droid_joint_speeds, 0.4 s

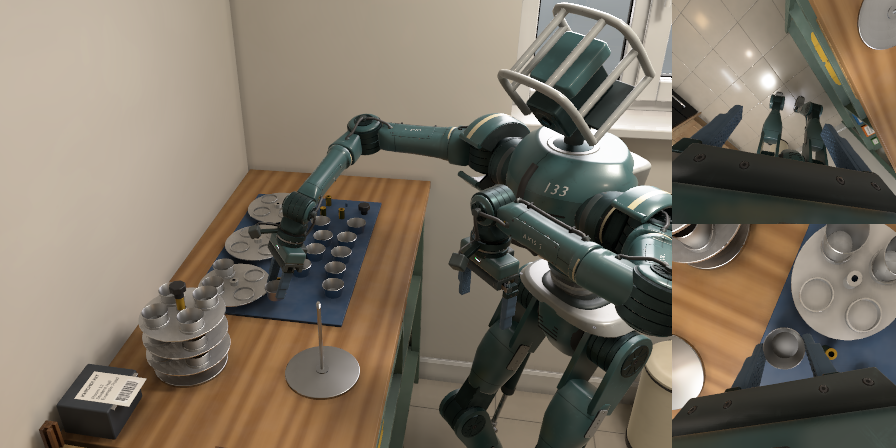R joints 89 56 -102 90 -104 63 42, 561 -340 68, 33 -4 -94, -6 -100 2, 52. L joints 109 42 -89 125 110 -93 84, 329 126 235, 0 0 -100, 0 -100 0, 110. Torso joints 414. Base. Camera 1015 917 1021, -38 -77 -51, -89 46 -4

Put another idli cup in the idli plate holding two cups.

[0.02, -0.15, 0.12, -0.68, 0.25, 0.05, -0.48, 0.61, 0.00, 0.00, 0.00, 0.00, 0.00, 0.00, 0.00, 0.00, 0.000, 0.000, 0.000, 0.000]
